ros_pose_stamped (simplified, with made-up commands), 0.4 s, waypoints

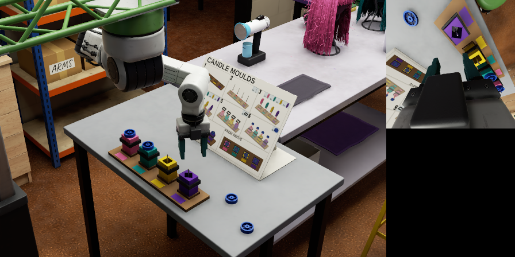R 573 66 987, 0 0 -100, -86 50 0, 57. Base. Camera -326 -933 1944, 56 62 -54, 74 -67 0
pose: {position: {x: 0.5735, y: 0.0657, z: 0.9868}, orientation: {x: -0.498, y: 0.867, z: 0.001, w: 0.002}}
gripper: {position: 0.0568}
base: {forward: 0.0000, left: 0.0000, turn_left: 0.000}

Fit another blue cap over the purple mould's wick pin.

pose: {position: {x: 0.6123, y: -0.0730, z: 0.9080}, orientation: {x: -0.393, y: 0.920, z: 0.002, w: 0.001}}
